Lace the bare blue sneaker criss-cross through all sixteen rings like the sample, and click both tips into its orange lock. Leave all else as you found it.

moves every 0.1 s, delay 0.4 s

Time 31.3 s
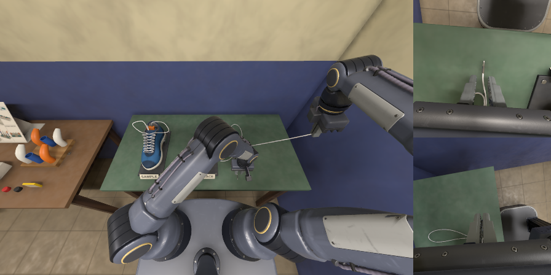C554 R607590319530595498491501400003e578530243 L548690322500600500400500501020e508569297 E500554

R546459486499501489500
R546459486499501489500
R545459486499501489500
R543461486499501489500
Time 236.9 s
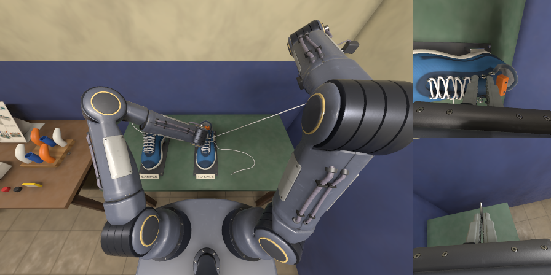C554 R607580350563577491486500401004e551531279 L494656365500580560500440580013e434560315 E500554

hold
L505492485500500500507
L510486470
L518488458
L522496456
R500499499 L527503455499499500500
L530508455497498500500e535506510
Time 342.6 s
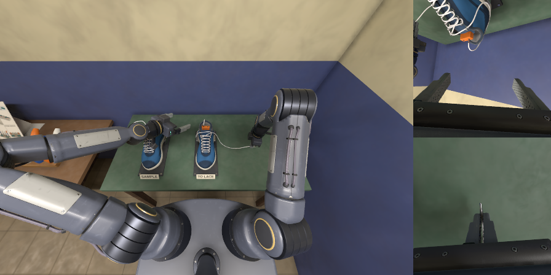C554 R570677364499600501484501401004e559558315 L470623363555545570421500561110e391556273 E500554

R460447511508504528500
R459448512509505531500
R459450512510505532500
R460454511510505532500e524499488
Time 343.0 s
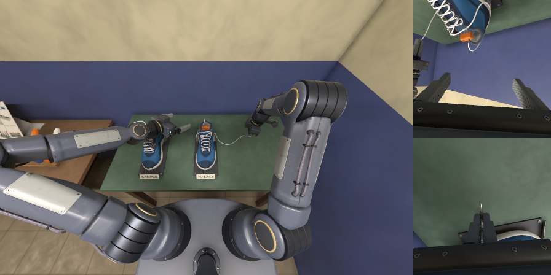C554 R554652369471595510480504402004e564547304 L470623363555545570421500562110e391557273 E500554

R459463509510504532500
R458475509510504532500
R458492508509505532500
R458505507509505532500
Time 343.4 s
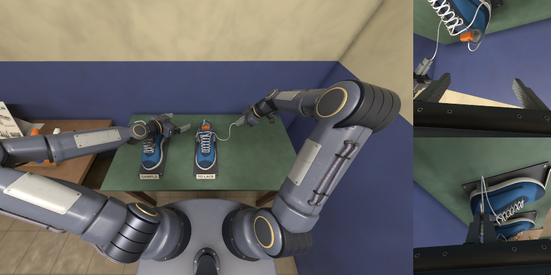C554 R539634373439576523472506404004e576544296 L470623363555545570421500562110e391557273 E500554

R459516506509505530500e524548535
R462522505508504528500e518556539
R467525503507504523500
R474526503506504518500
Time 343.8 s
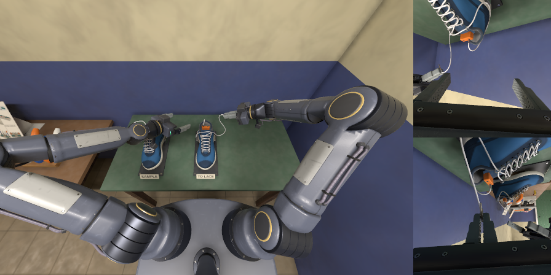C554 R519629377413533536463504407004e586553301 L470623363555545570421500562110e391556273 E500554

R481525503503502511500
R487522502501501505500
R493514501
R497506499
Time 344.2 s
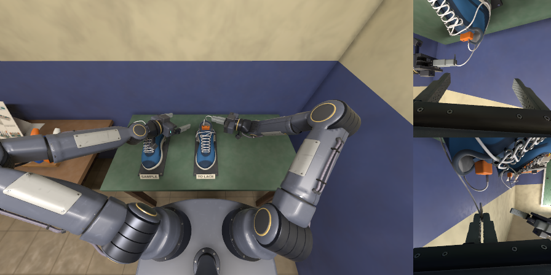C554 R506639379409502542458500409004e591575315 L470623363555545570421500561110e391556273 E500554

hold
hold
hold
hold
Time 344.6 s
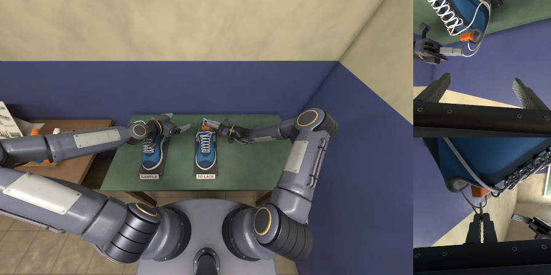C554 R504644380410499543457500410004e591583320 L470623363555545570421500561110e391556273 E500554

R500502500
R500505500501499501500
R500507499
R500507499
R500504499
hold
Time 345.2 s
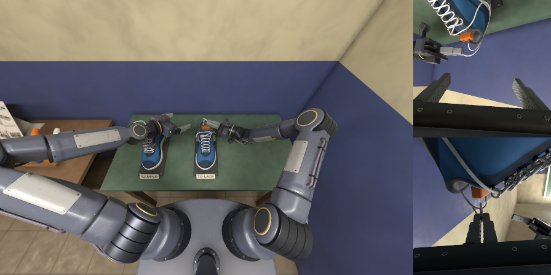C554 R504645380410499543457500410004e591585320 L470623363555545570421500561110e391556273 E500554

hold
hold
R500503499
R500507499
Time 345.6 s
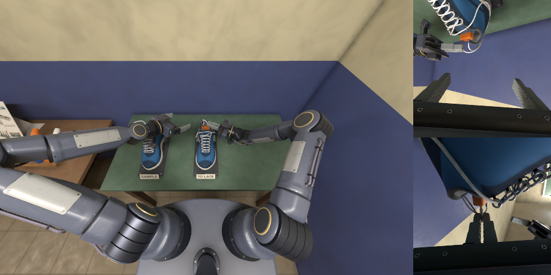C554 R503647380409498542458500409004e591587321 L470623363555545570421500561110e391556273 E500554

R500509499
R500509499
R500506499
hold
hold
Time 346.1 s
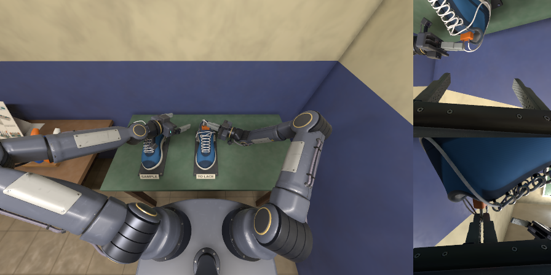C554 R503649380409498542458500409004e590588322 L470623363555545570421500561110e391556273 E500554

R500504500
R500502500499500498515
hold
hold
hold
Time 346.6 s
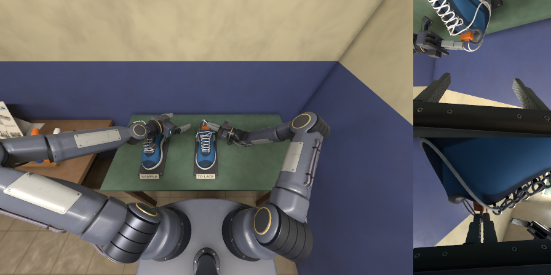C554 R503650380409497542458500409004e591589322 L470623364555545570421500561110e391557274 E500554

R502497497500501499514
R511494493499501499500
R521490488498502497500
R526484485496504494500
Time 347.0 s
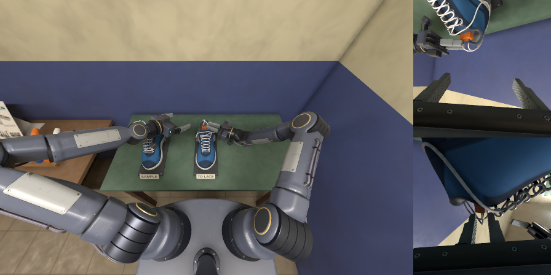C554 R503650380409498542458500409019e590589322 L470623363555545570421500562110e391556273 E500554

R527477483495506491540
R527473483494506490540
R527471483493507489540
R528469482492508487540
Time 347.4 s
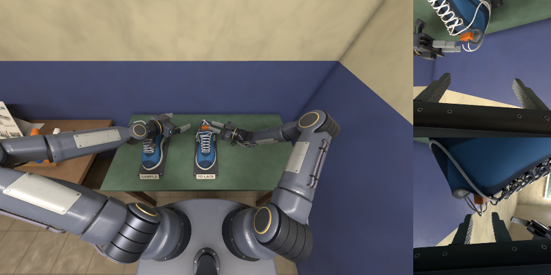C554 R512645376411506546454499411040e594581316 L470623363555545570421500562110e391556273 E500554

R527468482491508487534
R527467482491508487500
R526468483492508487500
R516480489496506491500
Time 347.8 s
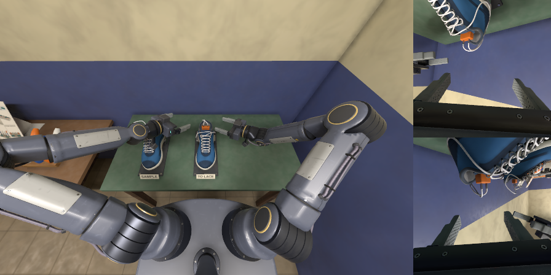C554 R523633369420526554444499417097e595558300 L470623363555545570421500562110e391556273 E500554

R507491496
hold
hold
hold
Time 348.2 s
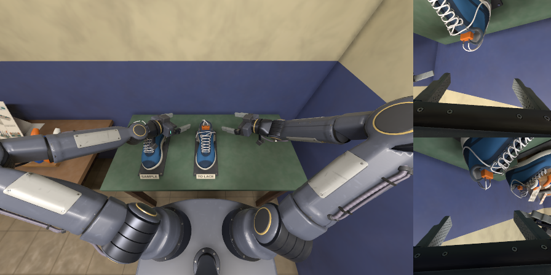C554 R532623364430542558436501423110e590541280 L470623364555545570421500562110e391556274 E500554

hold
hold
hold
hold
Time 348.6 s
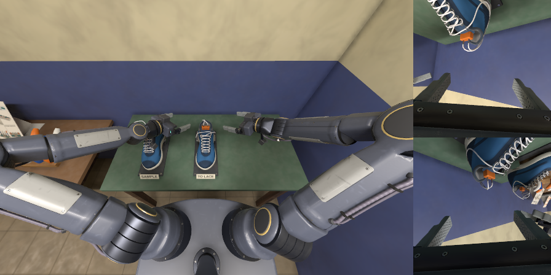C554 R532623364430542558436500423110e589541279 L470623364555545570421500562110e391556273 E500554

hold
hold
hold
hold
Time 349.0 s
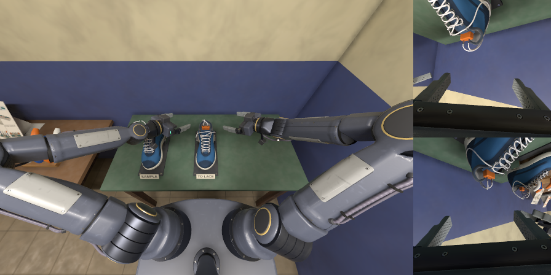C554 R532623364430542558436500423110e589541279 L470623364555545570421500561110e391556273 E500554

hold
hold
hold
hold
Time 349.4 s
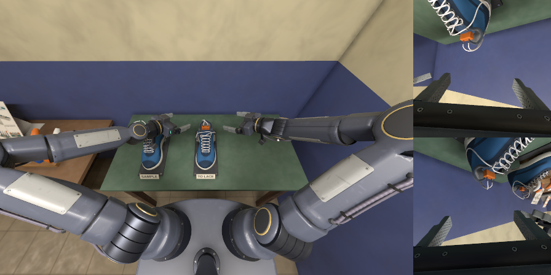C554 R532623364430542558436500423110e589541279 L470623364555545570421500561110e391556273 E500554

done
